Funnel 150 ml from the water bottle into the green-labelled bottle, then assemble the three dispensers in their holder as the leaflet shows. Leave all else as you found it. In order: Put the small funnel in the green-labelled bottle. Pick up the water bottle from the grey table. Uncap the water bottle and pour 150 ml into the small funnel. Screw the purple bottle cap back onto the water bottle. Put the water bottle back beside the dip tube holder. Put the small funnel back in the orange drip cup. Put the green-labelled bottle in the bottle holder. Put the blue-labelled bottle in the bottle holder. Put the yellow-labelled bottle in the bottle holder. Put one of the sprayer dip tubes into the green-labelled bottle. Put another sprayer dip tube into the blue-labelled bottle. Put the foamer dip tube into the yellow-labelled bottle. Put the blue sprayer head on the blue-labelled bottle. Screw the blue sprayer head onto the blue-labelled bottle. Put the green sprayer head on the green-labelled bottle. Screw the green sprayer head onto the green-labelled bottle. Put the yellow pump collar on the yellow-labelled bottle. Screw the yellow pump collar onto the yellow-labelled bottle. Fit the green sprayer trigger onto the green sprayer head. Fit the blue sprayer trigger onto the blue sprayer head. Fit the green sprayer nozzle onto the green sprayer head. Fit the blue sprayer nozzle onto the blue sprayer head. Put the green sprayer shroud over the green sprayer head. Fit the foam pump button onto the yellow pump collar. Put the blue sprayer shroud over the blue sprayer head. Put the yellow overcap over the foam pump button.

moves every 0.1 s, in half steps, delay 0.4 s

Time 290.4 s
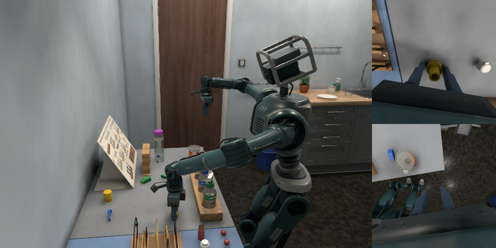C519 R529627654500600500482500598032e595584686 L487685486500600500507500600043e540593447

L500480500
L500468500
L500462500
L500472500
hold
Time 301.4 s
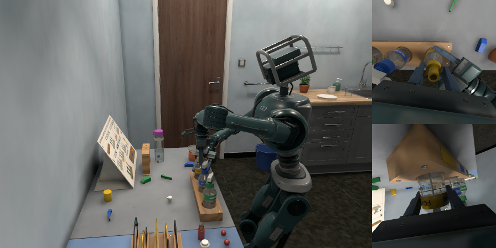C519 R516669548465546419592500460056e577645655 L517652551499600500501500600044e525573480

L498500499500438500500
L500500500500476500500
hold
L500500500500500500460
L500500500500502500460
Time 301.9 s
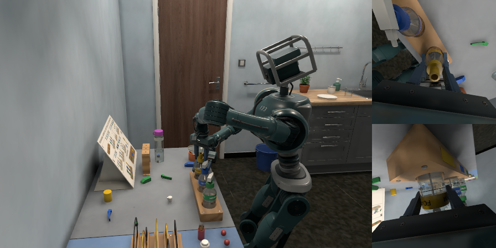C519 R516669548465546419592500460056e577645655 L517652551500600500418500557044e526570482

L500500500500502500460
L500500500500500500500
hold
hold
L500500500500542500500e500500500
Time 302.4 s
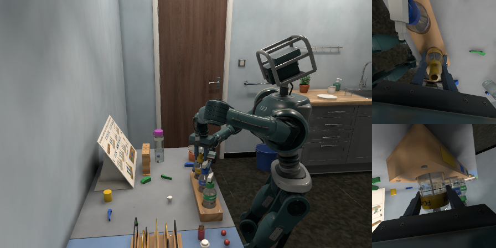C519 R516669548465546419592501461056e577645655 L517652551500600500412500548034e526570482

L501500498500584500500
L501500498500602500500
L500500500500602500500e497512493
L500500500500602500500
L502500501500602500500
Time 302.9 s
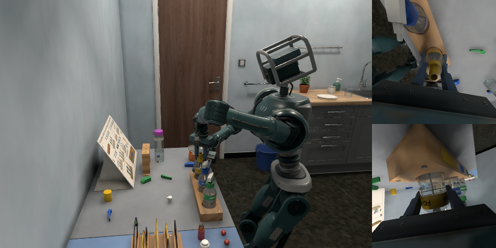C519 R516669548465546419592501460056e577645655 L517652551500600500418500558033e526570482

L502500501500602500500e498512496
L502500501500602500500
L502500501500602500500
L500500500501602498500e498510496
L500500500501604498500
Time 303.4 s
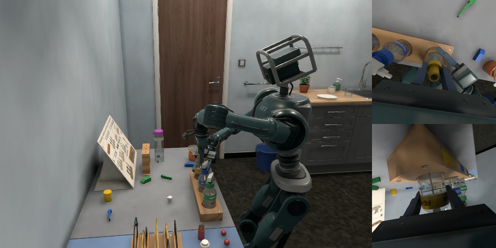C519 R516669548465546419592500460056e577645655 L517652551499600500499500600033e525573480

L502500501500604500500
L501500503500602500500e498510499
L502500504500602500500
L503500502501602498500
L503500502501604498500e498508499
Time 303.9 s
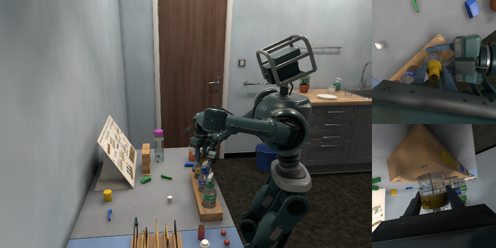C519 R516669548465546419592500460056e577645655 L517652551500600500580500560033e525576479

L502500501501604498500
L503500502500602500500
L503500502500602500500e499506502
L503500502500602500500
L503500502501602498500
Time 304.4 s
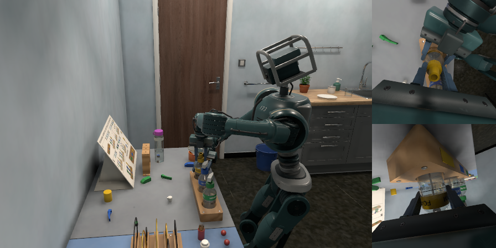C519 R517669548465546419592500460056e577645655 L517652551499600500595501470033e524579478

L503500502501604498500
L503500502500604500500e499504502
L504500501500598500500
L504500501498576499500
L503500499498552499500
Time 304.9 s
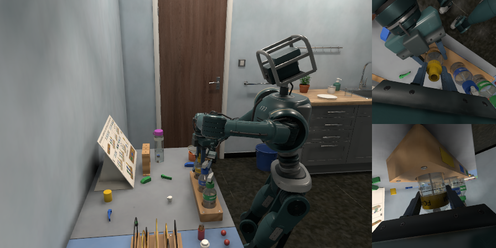C519 R517669548465546418592501461056e577645655 L517653551499600500532500405033e524581478

L503500499498538499500
L503500499501536498500
L504500501501536498500e501496498
L504500501498536499500
L504500501498538499500
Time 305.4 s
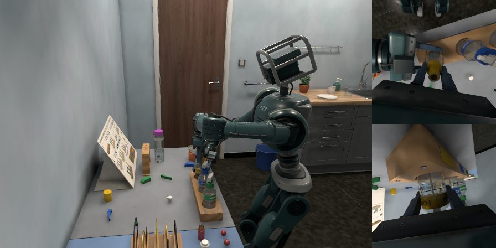C519 R517669548464546419592501460056e577645655 L517653551499600500459500409033e524583478

L506500499498538499500
L504500498500532500500
L503500499500524500500
L502500501501518498500
L502500501500516500500
